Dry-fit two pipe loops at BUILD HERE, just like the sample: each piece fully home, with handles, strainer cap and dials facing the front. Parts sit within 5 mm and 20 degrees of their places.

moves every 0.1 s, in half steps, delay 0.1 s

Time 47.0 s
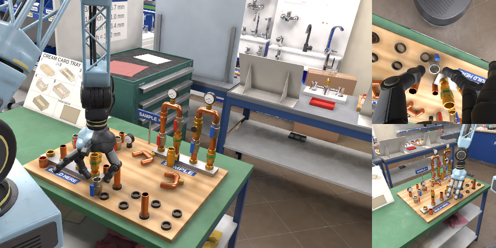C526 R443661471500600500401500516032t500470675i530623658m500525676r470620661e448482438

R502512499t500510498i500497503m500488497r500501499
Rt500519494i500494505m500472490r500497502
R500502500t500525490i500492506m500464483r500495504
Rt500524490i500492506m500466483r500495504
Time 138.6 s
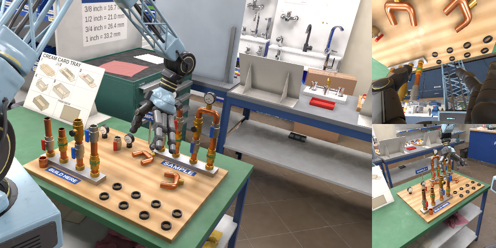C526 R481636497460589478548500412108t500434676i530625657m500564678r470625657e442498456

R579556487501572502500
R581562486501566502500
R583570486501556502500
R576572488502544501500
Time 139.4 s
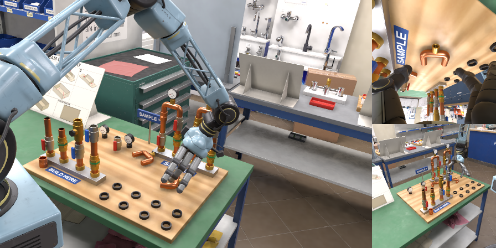C526 R508663494452587507486500401108t500434676i530625657m500564678r470625657e469517458

R496518499
R498506499
hold
hold
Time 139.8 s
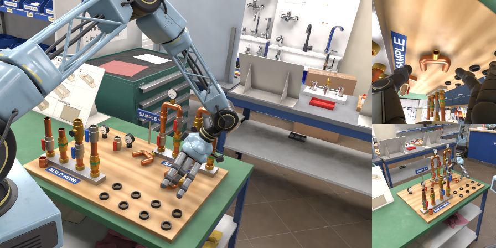C526 R508665494452588507486500401108t500434676i530625657m500564678r470625657e469519458

hold
hold
R494512500t500503500m500497500e493510509
R487524501t500506500i500499501m500494500r500499501
R485530500498500499500t500503500i500500499m500499500r500500501
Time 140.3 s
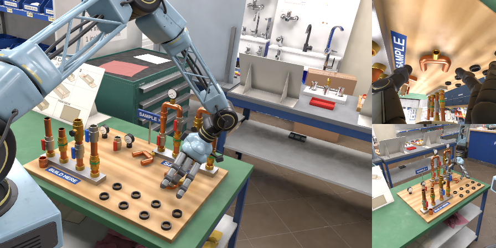C526 R507667494452588507486501401105t500435676i530625657m500563678r470625657e468520460

R490526499i500499500m500497500
R492520500i500501499m500501500
R493514502t500499500m500498500
Rt500503500m500495500r500501499
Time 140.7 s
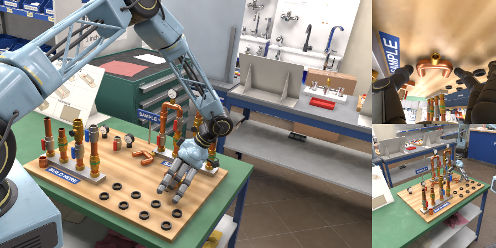C526 R505672494452588507486500401101t500437676i530625657m500561678r470623658e468522461

Rt500504500
Rt500505500m500494500
hold
Rm500494500
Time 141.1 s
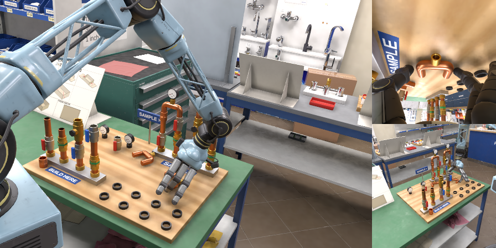C526 R504672494453588507486500401095t500438676i530625656m500557678r470623659e468522461

Rm500494500
Rt500505500
Rm500499500
Rt500505500
Rt500505500
hold
hold
Rt500505501
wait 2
Rt500505500
Ri500499501m500491501
Rt500517499i500494505m500472498r500498501
Rt500529497i500493506m500455492r500495504
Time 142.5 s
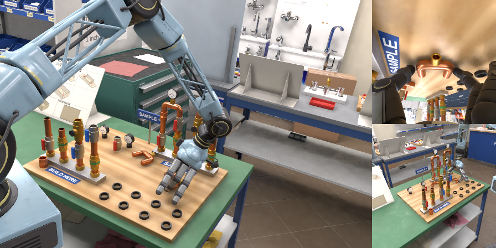C526 R504672494453588507486500401087t500443676i530624658m500554678r470622659e468522461

R500500500t500531496i500493506m500453489r500492507
R502484499500498500500t500535494i500492506m500452487r500493505
R501460498501494498500i500492506r500495504
R485430500498478491500i500492506r500495503
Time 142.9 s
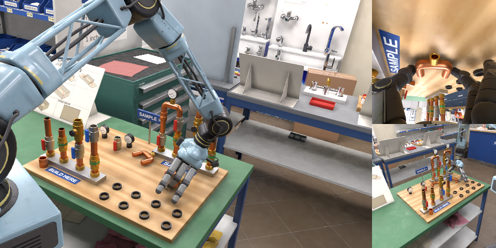C526 R505668494453588506488501401084t500445676i530614665m500552678r470612668e467519460

R464414502497460487500i500492505r500494504
R453418505499444481500i500492505m500452487
R456430502503432476500i500492505r500495503
R458442501505426474500i500492505e403438491
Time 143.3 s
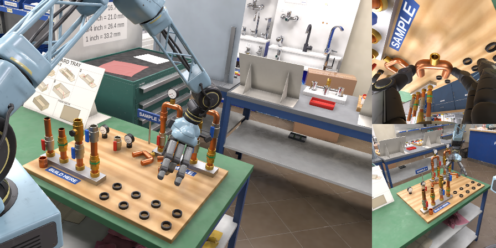C526 R497652494466594492526501403084t500445676i530605672m500552678r470606671e450504458

R460450501509426476500e409440483
R462456502512428479500r500497501e423438470
R465458498514428479500e439434460
R465458498518426480500r500497501
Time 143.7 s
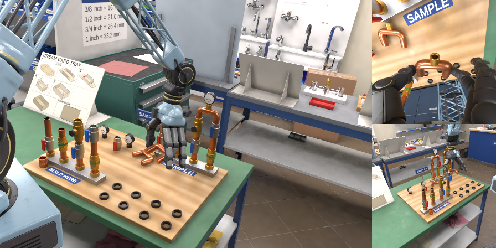C526 R489642494488599489572501431084t500445676i530599675m500552678r470601673e434491451

R465460498519428485500r500495502
R466462497522428488500
R468464497523430492500r500495502
R468464497524432496500
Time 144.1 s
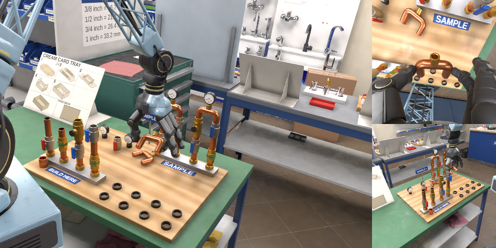C526 R482634494501600503598500479084t500445676i530599675m500552678r470597675e431476437

R470466498523436498500
R476470497522444502500
R478474498519450505500
R480476498517454507500
